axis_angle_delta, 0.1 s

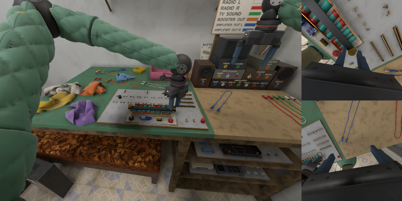R 727 -306 1087, 0 0 -100, 0 -100 0, 110. L 613 -8 882, 0 0 -100, 72 -70 0, 33. Base. Camera 148 16 1232, 80 17 -57, 21 -98 0

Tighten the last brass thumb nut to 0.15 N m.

right position: 0.0 0.0 0.0
left position: 0.0 -0.1 0.0; rotation: -0.01 0.00 1.00 22.3; gripper: 0.0
base: 0.0 0.0 0.0
